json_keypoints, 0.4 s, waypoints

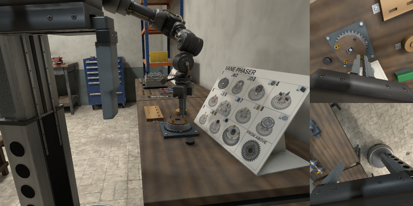R 349 -451 296, 0 0 -100, -100 -9 0, 110. L 452 194 78, 0 0 -100, 30 96 1, 9. Base. Camera 493 -627 352, -19 94 -27, 98 19 -3
{"right": {"points": [349.8, -451.5, 415.9, 414.1, -445.5, 295.6, 284.6, -456.9, 296.1]}, "left": {"points": [451.5, 193.3, 198.4, 456.0, 207.9, 78.4, 447.4, 180.0, 78.3]}, "base": [0.0, 0.0, 0.000]}

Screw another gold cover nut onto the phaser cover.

{"right": {"points": [349.8, -451.5, 415.9, 414.1, -445.6, 295.7, 284.6, -457.0, 296.1]}, "left": {"points": [451.8, 193.7, 192.5, 456.0, 207.0, 72.6, 448.1, 181.5, 72.5]}, "base": [0.1, 0.0, -0.001]}
